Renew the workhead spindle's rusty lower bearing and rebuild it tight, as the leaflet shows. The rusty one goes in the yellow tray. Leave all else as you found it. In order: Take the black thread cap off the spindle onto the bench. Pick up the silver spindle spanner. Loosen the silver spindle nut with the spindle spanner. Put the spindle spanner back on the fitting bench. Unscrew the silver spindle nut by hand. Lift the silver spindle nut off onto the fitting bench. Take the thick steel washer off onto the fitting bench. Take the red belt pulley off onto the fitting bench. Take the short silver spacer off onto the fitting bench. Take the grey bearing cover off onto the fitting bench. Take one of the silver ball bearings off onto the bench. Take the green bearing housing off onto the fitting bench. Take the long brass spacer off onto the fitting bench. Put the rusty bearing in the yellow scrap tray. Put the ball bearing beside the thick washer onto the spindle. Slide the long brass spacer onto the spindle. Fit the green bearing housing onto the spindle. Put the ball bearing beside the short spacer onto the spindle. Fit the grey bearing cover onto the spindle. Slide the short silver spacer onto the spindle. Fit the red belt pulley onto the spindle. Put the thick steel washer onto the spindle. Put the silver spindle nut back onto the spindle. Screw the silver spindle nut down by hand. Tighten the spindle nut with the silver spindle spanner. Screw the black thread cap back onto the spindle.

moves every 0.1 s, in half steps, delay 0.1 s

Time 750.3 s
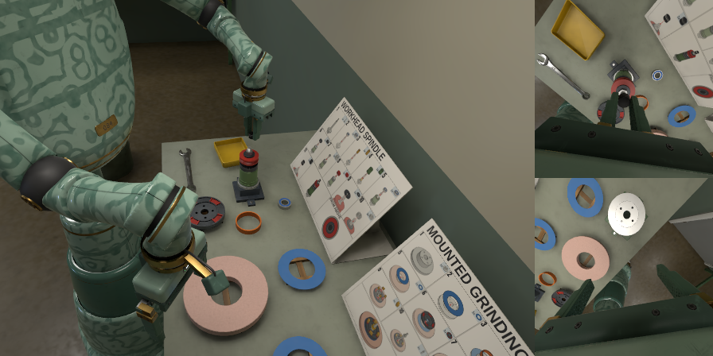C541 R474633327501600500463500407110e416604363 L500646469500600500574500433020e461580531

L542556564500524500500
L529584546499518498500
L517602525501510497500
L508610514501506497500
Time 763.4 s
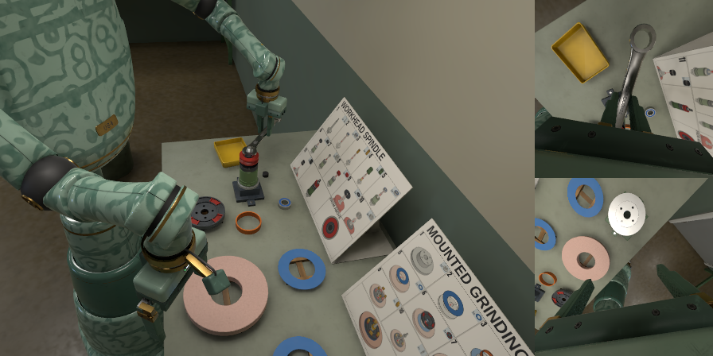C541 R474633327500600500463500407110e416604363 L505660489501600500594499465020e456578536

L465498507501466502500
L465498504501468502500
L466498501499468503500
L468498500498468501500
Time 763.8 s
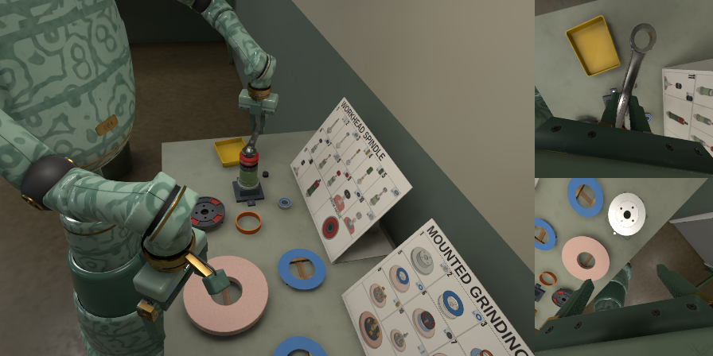C541 R474633328500600500463500407110e416604363 L499660490500600500599500488019e454575539

L468498497500470500500
L470498496501472502500e488500507
L474498494498476501500
L484498496498484501500
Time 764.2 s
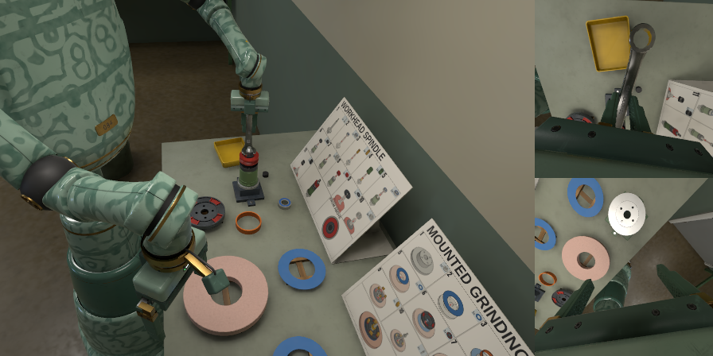C541 R474633328501600500463500407110e416604363 L492660490500600500600500509019e451574542

hold
hold
hold
L504498502500506500500
L505498509500510500500
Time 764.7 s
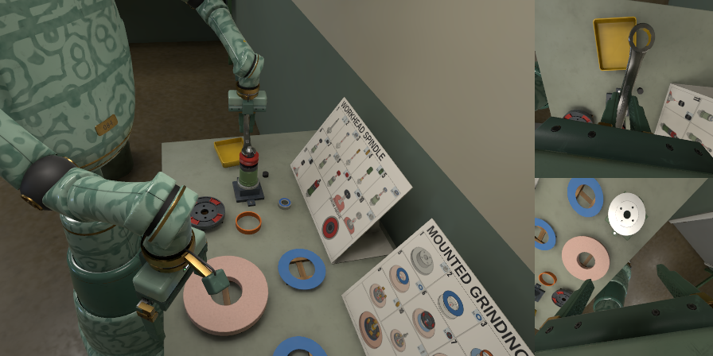C541 R474633328500600500463500407110e416604363 L492660490500600500599500511019e451574542

L499498519
L493498525
L489494532
L484492537500504500500
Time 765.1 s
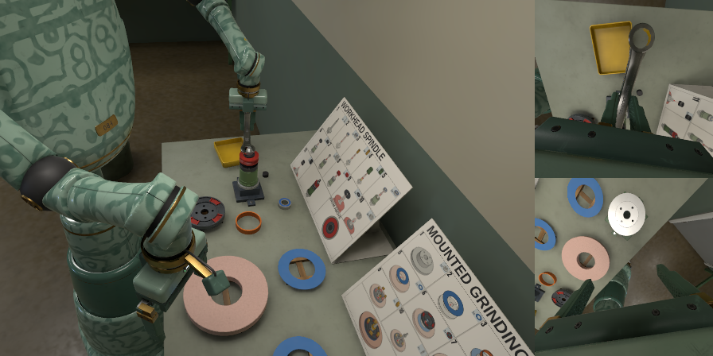C541 R474633327500600500463500407110e416604363 L491660494500600500600500507019e450570544

L476484526500524500500
L464478509500550500500
L454484492498576501500
L447492480499596503500
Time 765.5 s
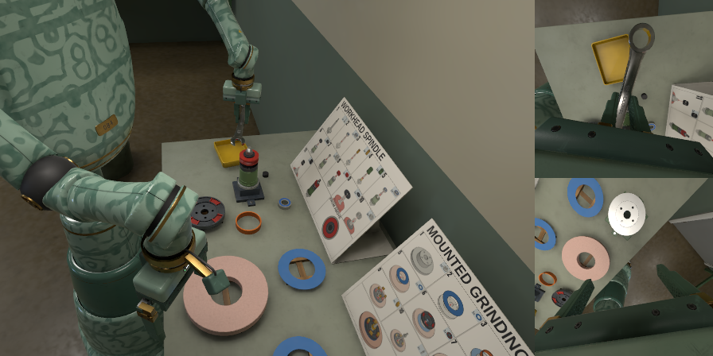C541 R474633327500600500463500407110e416604363 L485656499500600500598500480019e449561548

L441496478499604503500
L441496478498606501500
L442498476498606501500
L442500476498604501500
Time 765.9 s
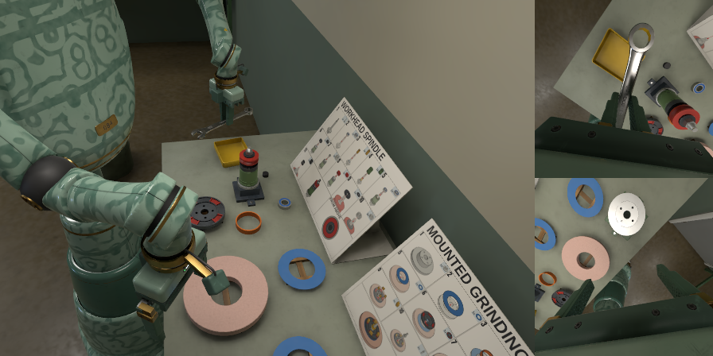C541 R474633327500600500463500407110e416604363 L473656494500600500553500415019e448561549

L442502476498604501500
L442504476498604501500
L443514477498604501500
L443526477499604503500
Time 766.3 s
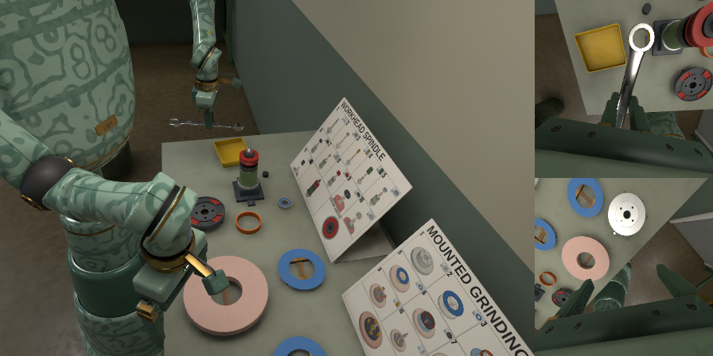C541 R474633327500600500463500407110e416604363 L460657489500600500475500403019e446564548

L445548476499604503500
L448568477498598501500
L455588482498580501500
L468598489500558500500
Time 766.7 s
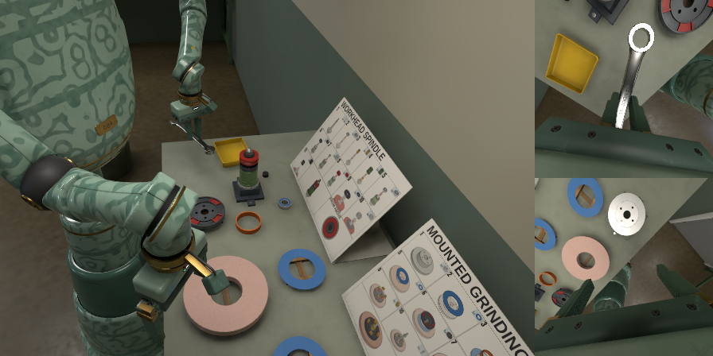C541 R474633327500600500463500407110e416604363 L448670484500600500414500448019e442578544

L480600493500536500500
L489594497500518500500
L495576499500508500500
L497556499
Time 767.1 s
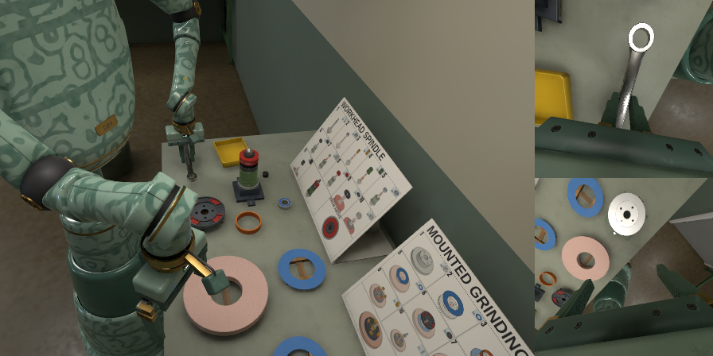C541 R474633327501600500463500407110e416604363 L444692482500600500404500471019e439590536

L500538500
L500524500
L500512500
L500502500
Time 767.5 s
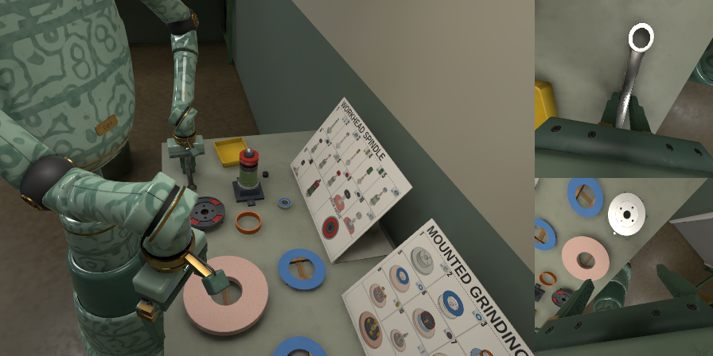C541 R474633327501600500463500407110e416604363 L444700482500600500404500471019e438594533

hold
hold
hold
L500500500500502500515
hold
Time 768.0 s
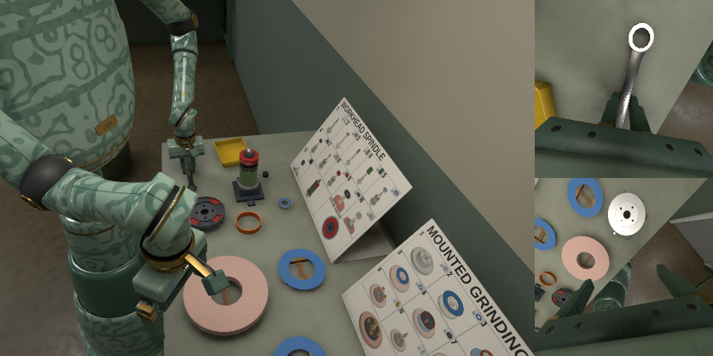C541 R474633327501600500463500407110e416604363 L444700482500600500404500472033e438594533

hold
hold
L500496500
L500470500
L500440500
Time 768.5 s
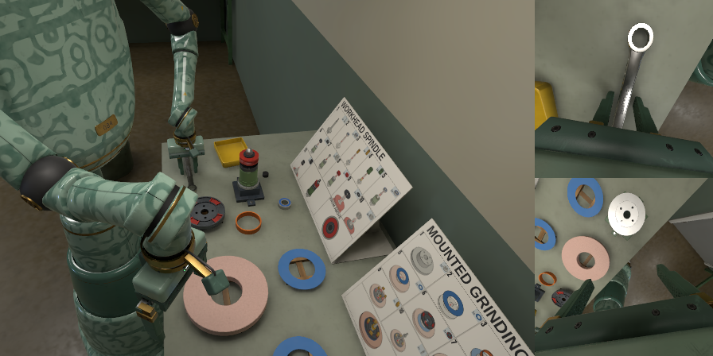C541 R474633327500600500463500407110e416604363 L444699482500600500404500472034e439592535

L504416500500498500500e508456534
L511398496
L522392490
L536396486500500500496
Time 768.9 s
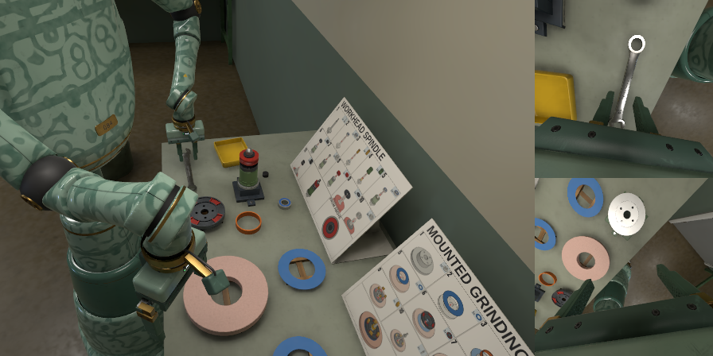C541 R474633327501600500463500407110e416604363 L446679481500600500404500471034e443581542

L551404480
L564414475501498502500
L578430471501496502500
L590446464
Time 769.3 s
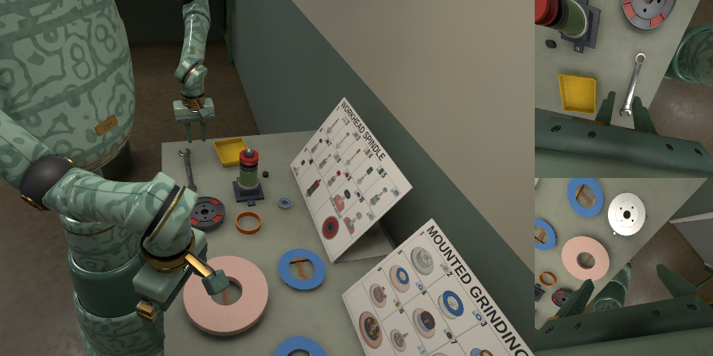C541 R474633327500600500463500407110e416604363 L458659477500600500405500470030e450574542

L600464461502496499500
L602478461502496499500
L600490461
L594496462500498500500
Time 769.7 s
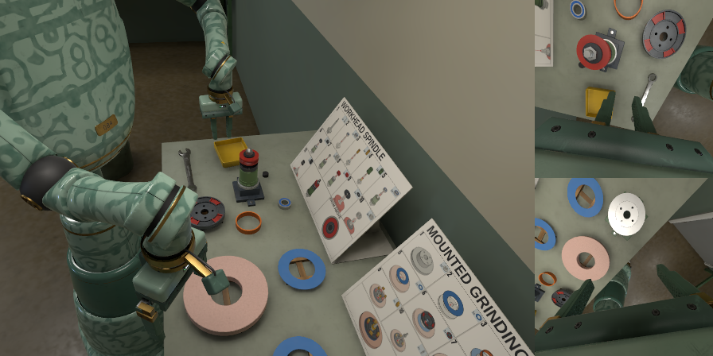C541 R474633327500600500463500407110e416604363 L480652468500600500405500468030e459579533

L575498470499496498500
L553498481
L526500489
L505500497
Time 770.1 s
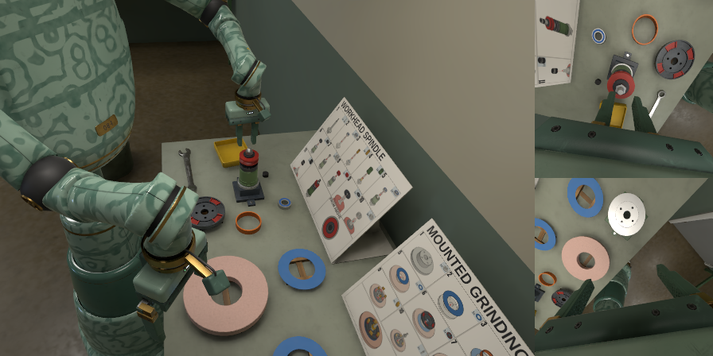C541 R474633327500600500463500407110e416604363 L495652462500600500406500466030e464582526

hold
hold
hold
hold
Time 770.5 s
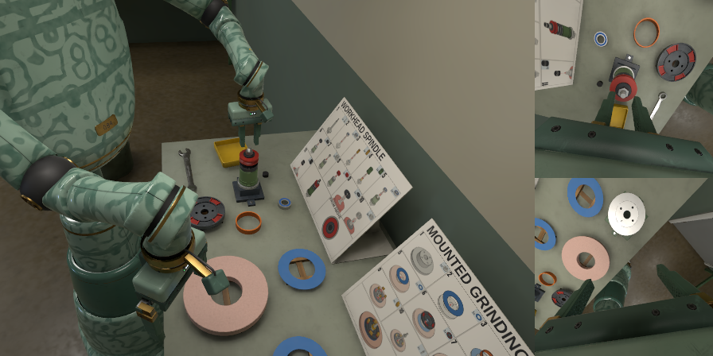C541 R474633327500600500463500407110e416604363 L495652462500600500406500466030e463582526

hold
L500500500
hold
L500500500
hold
L498500501
L498502501
L498512501
L500524500501498502500
